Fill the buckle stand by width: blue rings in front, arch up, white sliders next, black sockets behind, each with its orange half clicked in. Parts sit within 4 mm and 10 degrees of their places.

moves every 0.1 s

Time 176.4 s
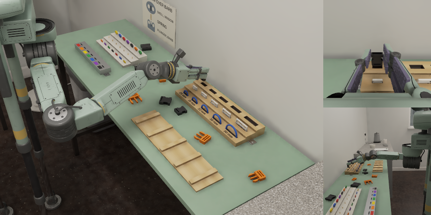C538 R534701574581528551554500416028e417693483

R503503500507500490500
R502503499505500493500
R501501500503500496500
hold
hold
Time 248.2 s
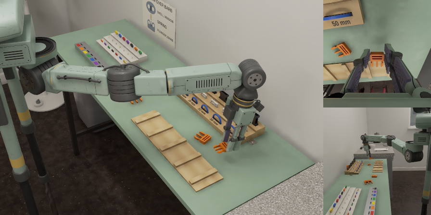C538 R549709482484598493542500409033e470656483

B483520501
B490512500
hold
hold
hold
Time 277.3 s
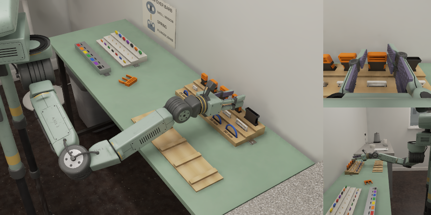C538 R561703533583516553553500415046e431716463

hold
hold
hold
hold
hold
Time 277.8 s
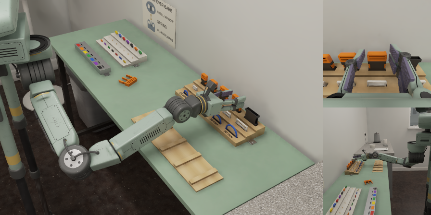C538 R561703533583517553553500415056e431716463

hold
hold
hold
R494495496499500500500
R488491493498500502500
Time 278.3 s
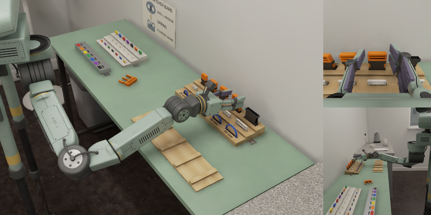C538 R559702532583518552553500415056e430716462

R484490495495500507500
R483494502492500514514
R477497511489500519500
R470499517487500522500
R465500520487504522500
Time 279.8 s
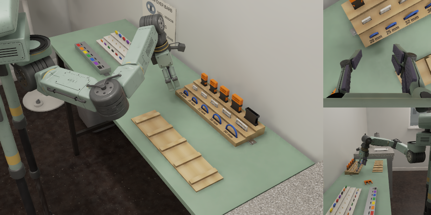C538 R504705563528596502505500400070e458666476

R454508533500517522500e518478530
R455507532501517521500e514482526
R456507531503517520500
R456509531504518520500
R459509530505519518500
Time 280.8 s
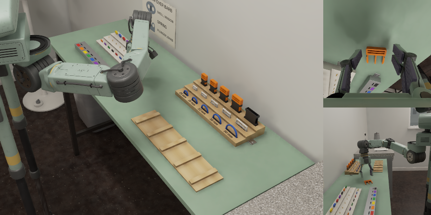C538 R467713589485599509447500415070e469662494

R495505504501509500500
R498503501
hold
hold
hold
R501508500
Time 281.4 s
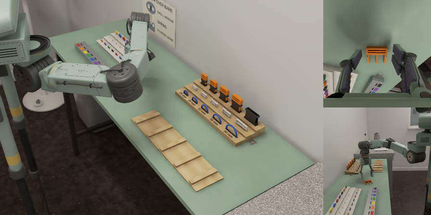C538 R466714589486598510442500419070e468662493

R501516500
R500517500
R500513500
R500509500
R500506500
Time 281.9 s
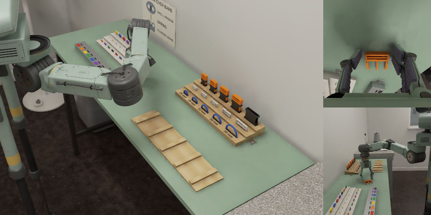C538 R467720589486598510442500419070e469665493

hold
hold
R500500500500500500480
hold
hold
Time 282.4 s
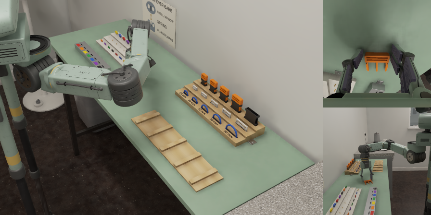C538 R467722589486598510442500419061e469665493

hold
hold
hold
hold
hold
R500493500500499500500
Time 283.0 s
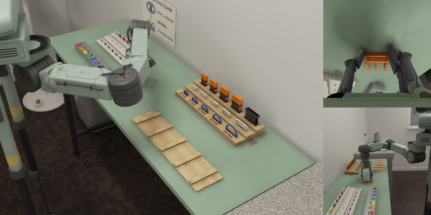C538 R467721589486598510442500419058e469665493

R502485498500496500500
R510481493500490500500e499498498
R520481486500484500500e498500496
R531482477499480498500e496499493
R539482471497480494500e494494490
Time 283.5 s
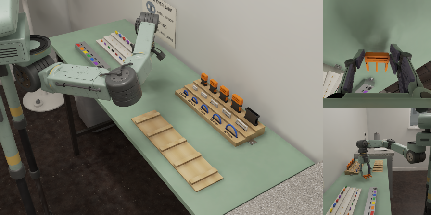C538 R476712582486599506463501407058e468664491

R543484469496481489500
R544485469496482486500
R544486468496484484500
R545486468497485483500
R546487468498485482500
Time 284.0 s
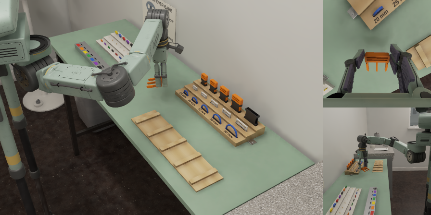C538 R499705566510600500492500400058e463659484

R547487468499485481500
R547488467500486481500
R546488468501486482500
R545488469502486482500
R546488469503487481500
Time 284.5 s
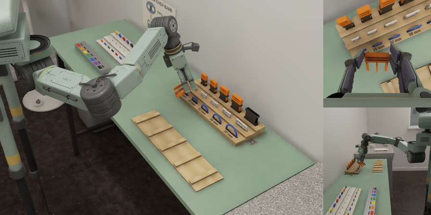C538 R520699552536593506516500401058e453661472

R546489468504487481500
R546489468505487481500
R545489469506487481500
R545489470507488480500
R545490470509488479500
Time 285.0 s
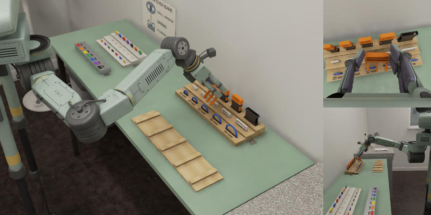C538 R546693534563573527540500408058e444674461

R546491470510487479500
R545491470511488479500
R542491472512491478500
R536494475512495479500
R531496479512498480500
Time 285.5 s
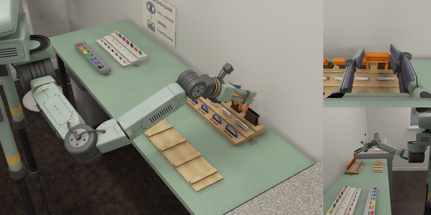C538 R566689520577541549554499416058e440694460

R522498486511500484500
R515501490509501486500
R508502495507501489500
R504502498505500492500
R501501500503500496500
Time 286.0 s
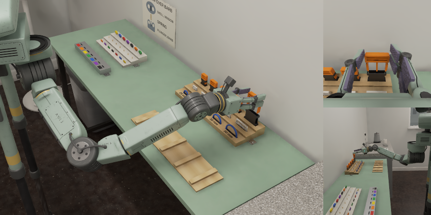C538 R572689516583518553554499416058e439709464

hold
hold
hold
R500501500
R500503500
R500504501
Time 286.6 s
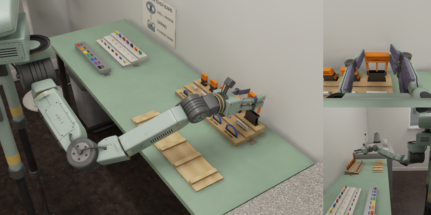C538 R572690516583518553554500416058e438710465

R500505501
R500504500499500500500
R500504500
R500503500
R500503500
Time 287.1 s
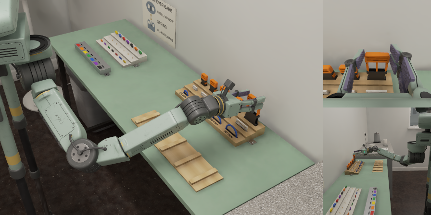C538 R572692517583518553554499416058e438711465

R500503500
R500505500
R500506500
R500506500
R500505500
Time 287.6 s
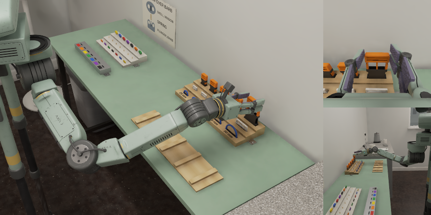C538 R572694517583518553554499416058e438712465

R500506500
R500506500
R500506500
R500505500
R500506500
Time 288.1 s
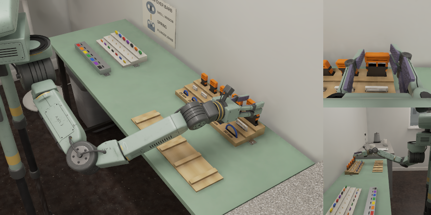C538 R572697517583518553554499416058e437714466

R500506500
R500506500
R500505500
R500505500
R500506500
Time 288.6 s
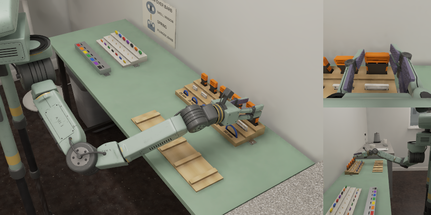C538 R572700517583518553554499416058e436716467

R500506500
R500505500
hold
hold
R500501500
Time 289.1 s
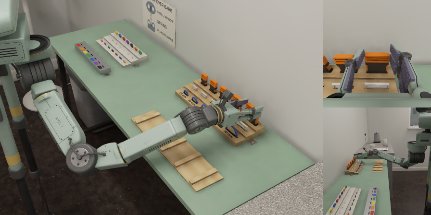C538 R572701517583517553554499416058e436717467

R500500500500500501510
hold
hold
R500499500
hold
hold
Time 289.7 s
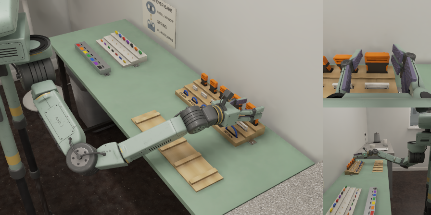C538 R572701517583518553554500416068e436716467

hold
R494495496
R487490492499500500532
R480482487498500502500
R477476485497500505500
R474473483496500507500
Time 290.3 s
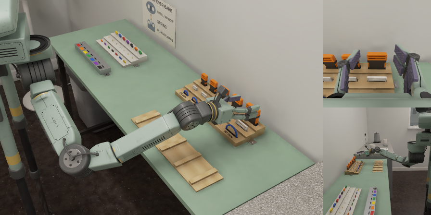C538 R565695512583522552553499415081e432713462

R473475483496500508500
R474480485496500507500
R478486487496499506500
R484495491497499506500
R489501493498500505500
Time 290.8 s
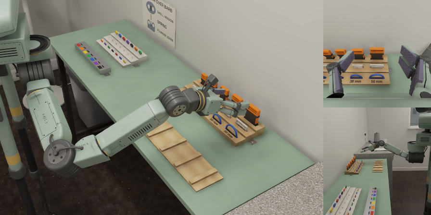C538 R553686505579535550553500415100e425703454

R494503497498500503500
hold
hold
hold
hold
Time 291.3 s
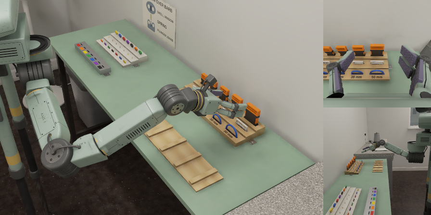C538 R552687504578538549553500415100e424701453

hold
hold
hold
hold
hold
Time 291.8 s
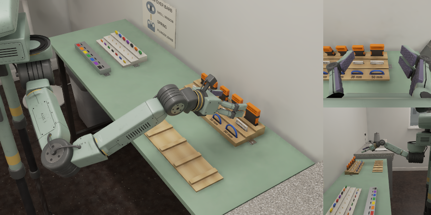C538 R552687504578538549553500415100e424702453

done
